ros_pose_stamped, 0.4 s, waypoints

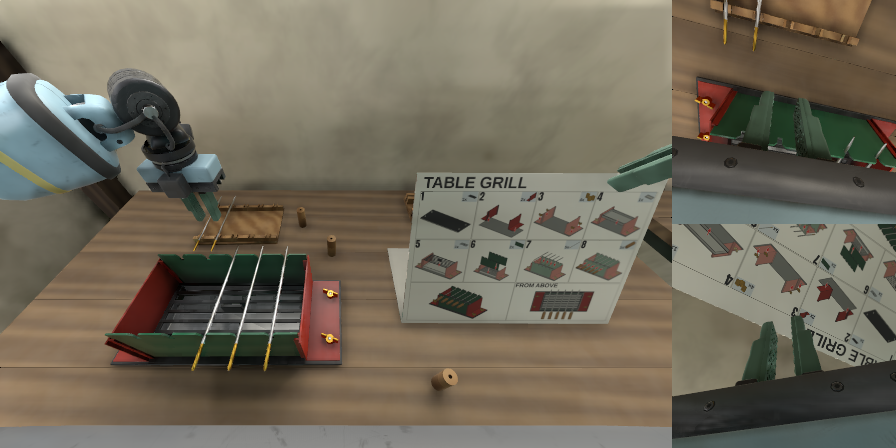R 441 -376 313, 47 1 -88, -58 76 -30, 16. L 526 260 163, -1 0 -100, 1 -100 0, 22. Base. Head 0 47. Camera 198 0 479, 69 0 -73, 0 -100 0
right_pose: {position: {x: 0.4409, y: -0.3765, z: 0.3133}, orientation: {x: -0.337, y: 0.910, z: -0.078, w: 0.229}}
right_gripper: {position: 0.0158}
left_pose: {position: {x: 0.5257, y: 0.2596, z: 0.1629}, orientation: {x: -1.000, y: -0.007, z: 0.003, w: 0.002}}
left_gripper: {position: 0.0215}
base: {forward: 0.0000, left: 0.0000, turn_left: 0.000}
head: {pan: 0.000, tilt: 0.813}

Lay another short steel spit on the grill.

right_pose: {position: {x: 0.4410, y: -0.3765, z: 0.3128}, orientation: {x: -0.337, y: 0.910, z: -0.078, w: 0.229}}
left_pose: {position: {x: 0.6427, y: 0.3129, z: 0.0902}, orientation: {x: -1.000, y: -0.011, z: -0.001, w: 0.001}}
base: {forward: 0.0000, left: -0.0001, turn_left: 0.000}
head: {pan: -0.002, tilt: 0.811}
